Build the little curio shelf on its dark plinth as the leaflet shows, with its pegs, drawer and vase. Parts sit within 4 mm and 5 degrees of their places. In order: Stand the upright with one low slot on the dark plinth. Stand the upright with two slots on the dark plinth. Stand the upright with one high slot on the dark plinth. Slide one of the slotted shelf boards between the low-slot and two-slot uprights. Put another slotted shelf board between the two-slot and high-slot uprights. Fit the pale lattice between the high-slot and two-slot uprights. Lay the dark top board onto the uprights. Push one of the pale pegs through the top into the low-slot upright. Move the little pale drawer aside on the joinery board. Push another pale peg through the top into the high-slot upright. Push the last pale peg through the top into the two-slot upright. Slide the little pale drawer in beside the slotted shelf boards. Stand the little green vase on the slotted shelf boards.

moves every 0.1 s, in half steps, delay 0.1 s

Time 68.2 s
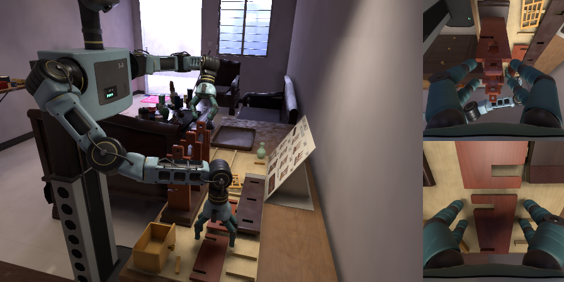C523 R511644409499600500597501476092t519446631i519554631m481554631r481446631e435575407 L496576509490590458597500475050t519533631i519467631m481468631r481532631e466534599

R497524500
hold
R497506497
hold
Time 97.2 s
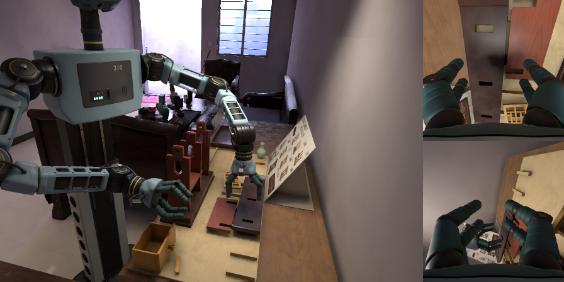C523 R486612407594521474476597491035t519474631i519525631m481526631r481475631e376571381 L537630448507599486403510523092t519554631i519446632m481446631r481554631e508552525

hold
hold
R496498499 L494498501
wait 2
L497498500
hold
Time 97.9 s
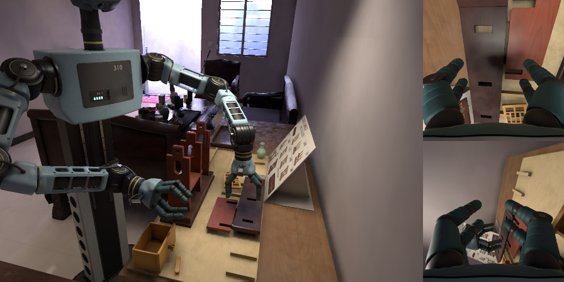C523 R486612407594521474476597491035t519474631i519525631m481526631r481475631e376571381 L536629448507599486403510523092t519554631i519446632m481446631r481554631e508552525

hold
L499518502
L497538503
L496550505
L499550504
L497540503
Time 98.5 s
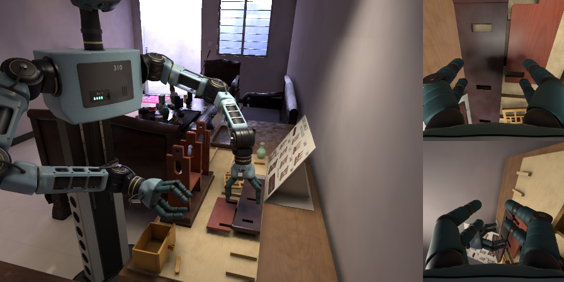C523 R486612407594521474476597491035t519474631i519525631m481526631r481475631e376571381 L536635448507599486403510523092t519554631i519446632m481446631r481554631e508554524

L499528502498498499500
L495516503
L492506504
L483500504
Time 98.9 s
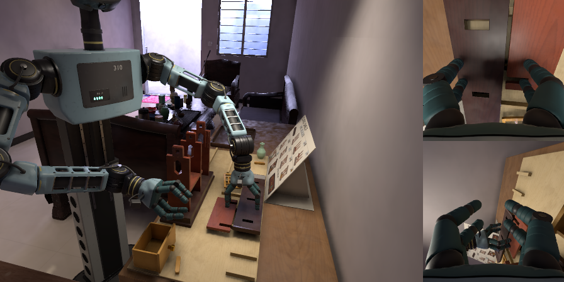C523 R486612407594521474476597491035t519474631i519525631m481526631r481475631e376571381 L536641449507599486403510522092t519554631i519446632m481446631r481554631e507557523

L478498505
L474498507
L474498507
L479498506
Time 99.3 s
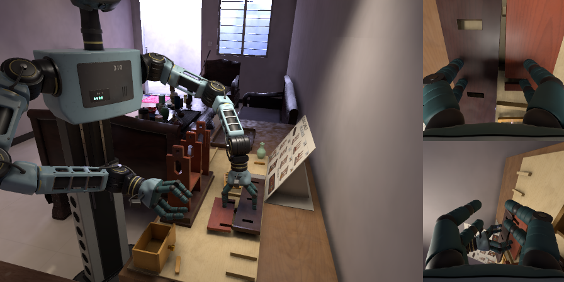C523 R486612407594521474476597491035t519474631i519525631m481526631r481475631e376571381 L533641449508599486403511522092t519554631i519446632m481446631r481554631e507557525

hold
L495494503
L496488502
L486480507503496503500
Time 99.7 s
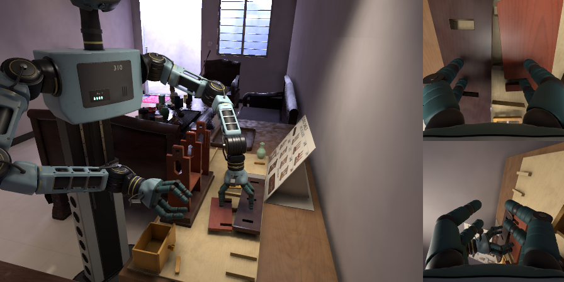C523 R486612407594521474476597491035t519474631i519525631m481526631r481475631e376571381 L531641450508599486403511522092t519554631i519446632m481446631r481554631e507557526

L473478511506490505500
L455482520512484507500
L443490528517478511500
L439496530518476512500
